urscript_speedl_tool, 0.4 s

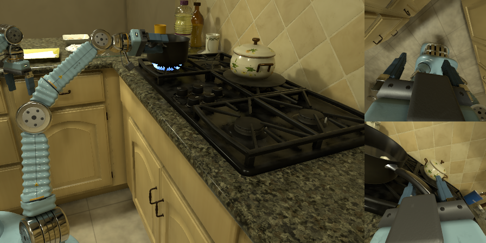R -66 225 1080, 90 8 42, 35 -72 -60, 54. L -647 444 1133, 0 100 0, 93 0 -35, 94. Camera 1311, 2 45 89, 100 -4 0

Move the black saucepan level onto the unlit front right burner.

speedl(in_tool([0.046, 0.039, -0.001, 0.00, 0.00, 0.00]), a=5) # right
rq_move(214) # right
speedl(in_tool([0.000, 0.000, 0.000, 0.00, 0.00, 0.00]), a=5) # left
rq_move(0) # left
